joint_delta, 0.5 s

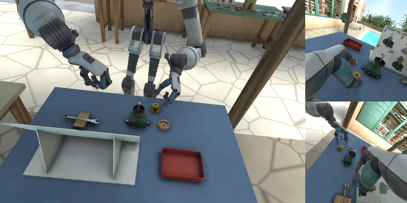R joints 98 34 -84 86 106 -60 -45, 742 -8 200, 1 1 -100, 1 100 1, 0, tips 23 43 134, 27 70 136, 9 55 84. L joints 4 25 -2 129 6 -53 83, 593 246 74, 54 -54 -64, -71 -70 0, 35, tips 21 -20 153, 21 -96 155, 9 -54 92. Torso joints 505. Camera 1274 306 716, -71 -10 -69, -23 97 10

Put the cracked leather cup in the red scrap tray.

R500500500501499500501501t500503499i500497499m500500500 L629490461492508389499512t500508500i500492500m500500500
